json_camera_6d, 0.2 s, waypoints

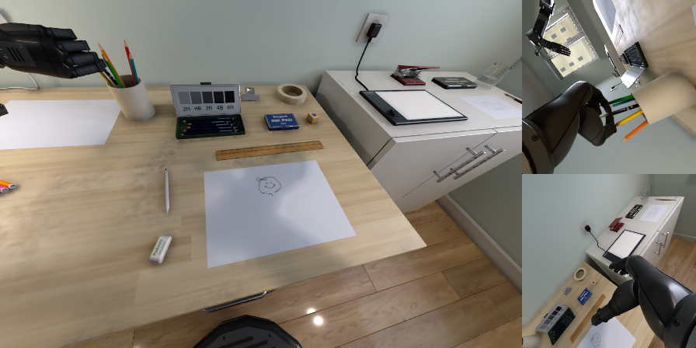R 318 -197 136, -69 -7 72, 70 -30 65, 96, tips 15 -12 123, 21 106 124, 4 106 125, -13 107 122, -28 104 102. L -356 -254 385, 35 -58 74, -92 -36 16, 0, tips 17 -35 107, 19 -52 108, 7 -44 67, -10 -42 60, -21 -40 54. Camera 340, 10 -61 -79
{"right": {"position": [0.318, -0.197, 0.136], "rotation": [-0.170, -0.952, -0.253, 0.703, -0.297, 0.647], "gripper": 0.096, "thumb": [0.015, -0.012, 0.123], "index": [0.021, 0.106, 0.124], "middle": [0.004, 0.106, 0.125], "ring": [-0.013, 0.107, 0.122], "little": [-0.028, 0.104, 0.102]}, "left": {"position": [-0.356, -0.254, 0.385], "rotation": [-0.172, 0.735, 0.656, -0.921, -0.355, 0.157], "gripper": 0.000, "thumb": [0.017, -0.035, 0.107], "index": [0.019, -0.052, 0.108], "middle": [0.007, -0.044, 0.067], "ring": [-0.010, -0.042, 0.060], "little": [-0.021, -0.040, 0.054]}}

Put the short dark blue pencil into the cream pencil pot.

{"right": {"position": [0.318, -0.197, 0.136], "rotation": [-0.170, -0.952, -0.254, 0.702, -0.298, 0.646], "gripper": 0.096, "thumb": [0.015, -0.012, 0.123], "index": [0.021, 0.106, 0.124], "middle": [0.004, 0.106, 0.125], "ring": [-0.013, 0.107, 0.122], "little": [-0.028, 0.104, 0.102]}, "left": {"position": [-0.358, -0.246, 0.397], "rotation": [-0.171, 0.734, 0.657, -0.922, -0.354, 0.155], "gripper": 0.000, "thumb": [0.017, -0.038, 0.105], "index": [0.019, -0.049, 0.106], "middle": [0.007, -0.044, 0.067], "ring": [-0.010, -0.042, 0.060], "little": [-0.021, -0.040, 0.054]}}
